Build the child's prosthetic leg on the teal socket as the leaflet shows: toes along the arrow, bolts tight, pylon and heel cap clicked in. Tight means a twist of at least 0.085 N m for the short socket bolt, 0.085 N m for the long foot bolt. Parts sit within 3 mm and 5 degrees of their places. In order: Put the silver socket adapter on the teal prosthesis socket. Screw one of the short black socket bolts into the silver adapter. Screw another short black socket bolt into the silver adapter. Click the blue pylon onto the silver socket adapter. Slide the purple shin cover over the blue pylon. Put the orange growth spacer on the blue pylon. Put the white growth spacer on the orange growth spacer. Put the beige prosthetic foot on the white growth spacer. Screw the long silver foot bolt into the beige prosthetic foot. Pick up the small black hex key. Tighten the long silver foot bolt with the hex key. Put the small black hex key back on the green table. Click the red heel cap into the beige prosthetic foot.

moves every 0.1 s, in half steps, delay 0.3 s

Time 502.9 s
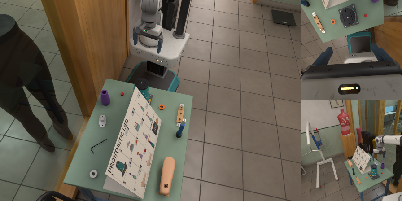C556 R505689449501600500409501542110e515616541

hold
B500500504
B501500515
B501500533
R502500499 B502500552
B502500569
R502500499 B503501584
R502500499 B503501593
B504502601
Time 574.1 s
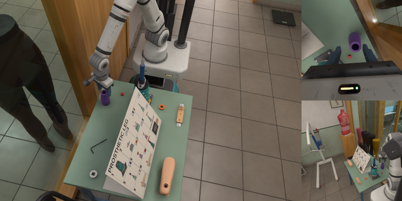C556 R451750426500600500423501564060e494625477

R495528512
R496532507
R497532505
R499524502
R500514500
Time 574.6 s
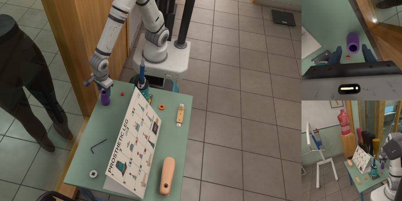C556 R450754428500600500423501564056e492626476

hold
hold
R500498500500500502495
hold
hold
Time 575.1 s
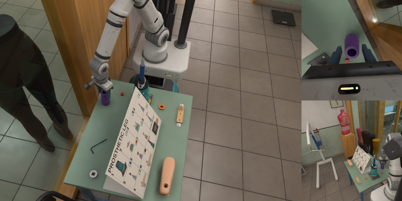C556 R449760429500600500423500564056e489628473

R500500500500500500495
R500500500500500500495
R500500500500500500495
R500500500500500500495
R500500500500500500495
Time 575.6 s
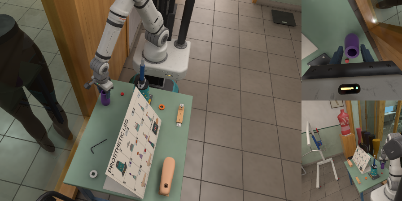C556 R449759429500600500423500564048e489628473

hold
R500500500500500500495
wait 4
R500492500
R500480502500498500500
R504454501
R508428500500498500500
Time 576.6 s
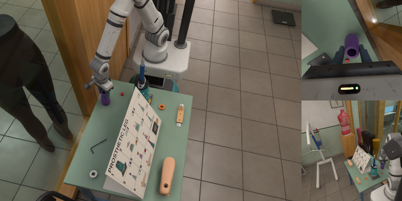C556 R449759429500600500423500564041e489628473

R516404496500494500500
R522392497500492500500
R528386495500492500500
R532384494501492498500
R536386495501492498500
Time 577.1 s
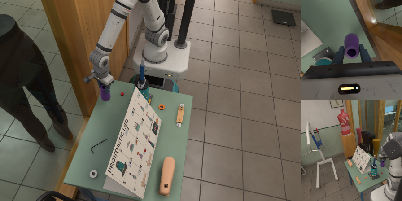C556 R451745428500600500422500562041e497623481

R540388494500492500500
R542388494500492500500
R544390493500490500500
R548392493500490500500
R553392491500492500500
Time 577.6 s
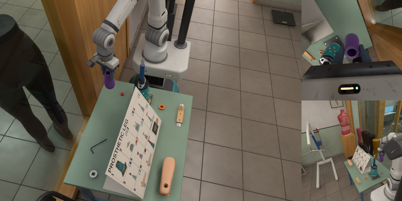C556 R460714427500600500417500556041e511617496

R557396490500492498500
R562400491501492498500
R570406491502492500500
R576416492500492500500
R576438492500492498500
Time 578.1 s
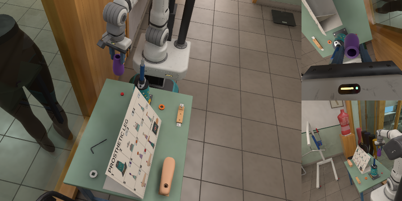C556 R474685425500600500413500549041e520616506

R568458494500494498500
R548482494
R528496497
R512502497
hold
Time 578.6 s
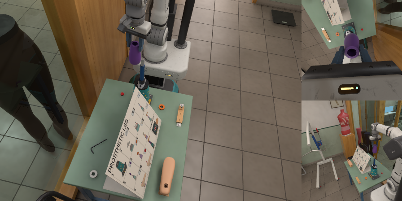C556 R493665423500600500409500542041e522616512

R500500500500498500500
hold
hold
hold
hold
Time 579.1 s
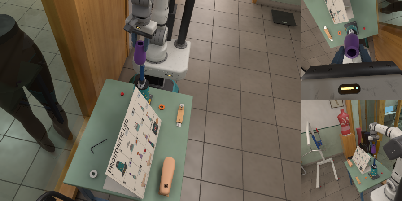C556 R497665422500600500409500542041e522616512

R504504507
R508508517
R513512530
R515516537
R511524530
R506530517
R503542505
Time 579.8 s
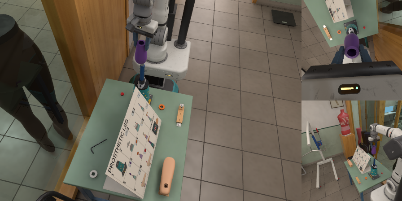C556 R498667426500600500409500541041e523616516

R502550501
R500558502
R500564500
R500564500
R501560498
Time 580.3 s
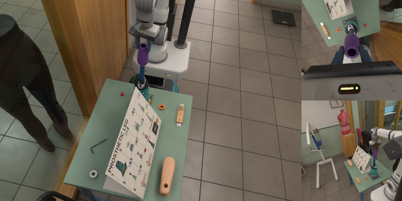C556 R500676430500600500409500541041e524617521

R500552498
R500546500
R500542500
R500540500
R500536500
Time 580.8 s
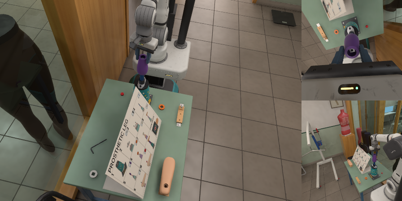C556 R500692430500600500409500542041e524616519

R500532500
R500524500
R500520500
R500512500
R500508498
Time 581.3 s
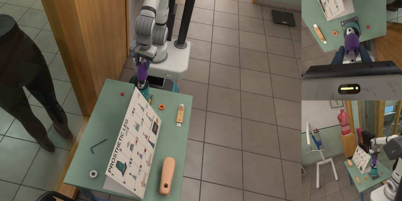C556 R500703430500600500409500542041e523616517

hold
hold
hold
R500502498500500500490
R500502498500500500513
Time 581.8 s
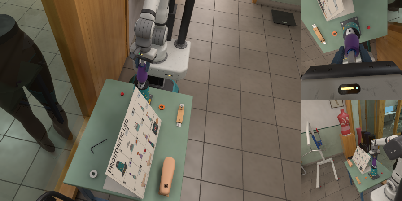C556 R500705430500600500409500542041e523616516

R500500498
hold
hold
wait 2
R500494500
R500486502
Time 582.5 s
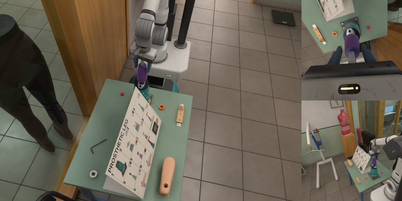C556 R500706430500600500409500542054e523616516

R500472502
R500462500
R500454500
R502448500
R506444499500502500500
R516444496500508500500
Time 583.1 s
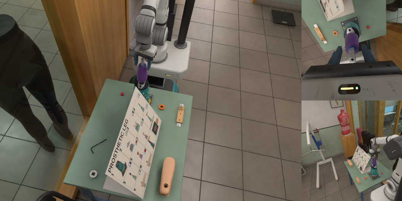C556 R500700430500600500409500542054e523616518

R535450491500518500500
R554464487500528500500
R570498483500538500500
R576536482500546500500
R568570481500550498500
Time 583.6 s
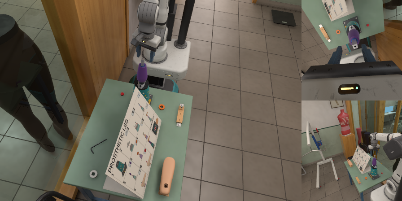C556 R504686429500600500412500548054e523616521

R556592484498550499500
R544606487498550499500
R536610489500550500500
R527612491500552500500
R523614492498552499500
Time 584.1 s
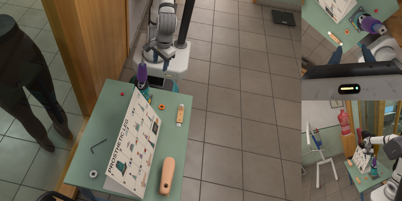C556 R522697425500600500438500579054e521616516

R519614495498550499500
R516614496500550498500
R511614495500550500500
R509614496498550500500
R508614498498550500500
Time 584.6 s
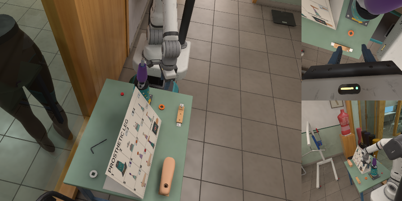C556 R530727423500600500481500598054e522616500

R506610499498548499500
R504600499500540498500
R502586500500530500500
R502560500500518500500
R502534500498508500500
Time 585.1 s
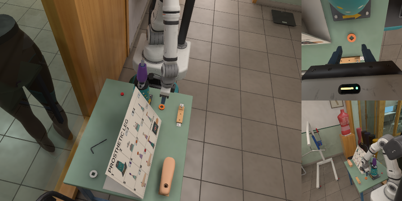C556 R532758422500600500527500596054e526622475

R500514500
hold
hold
hold
hold
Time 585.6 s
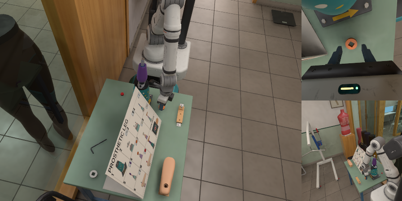C556 R532773422500600500542500591054e528628461

R498506500500500500496
R496514501
R494522501
R492526502
R494520501
R498512500
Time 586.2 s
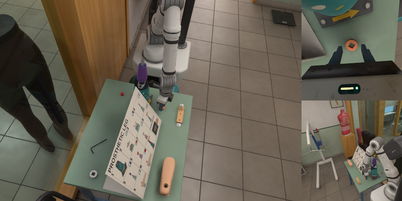C556 R532775422500600500542500591050e528629459

hold
hold
R500500500500500498460
R500500502500500498460
R500500502500500500460
